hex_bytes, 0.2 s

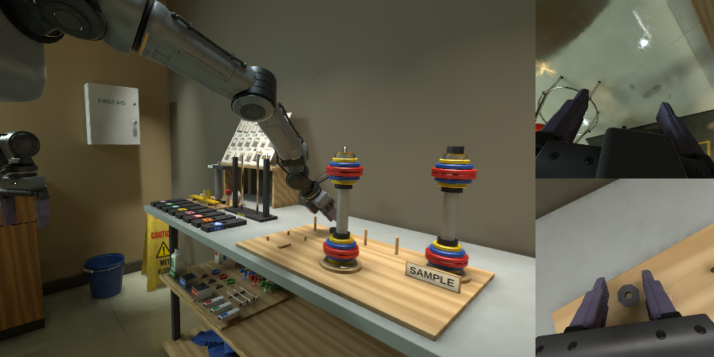R 234 248 969, 66 71 24, 34 0 -94, 46. L -657 216 781, 0 100 0, 99 0 -16, 94. Base. Camera 309, 0 12 99, 100 -1 0

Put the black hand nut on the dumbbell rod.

7548008AE8008008008318018057FE800800800000800800800
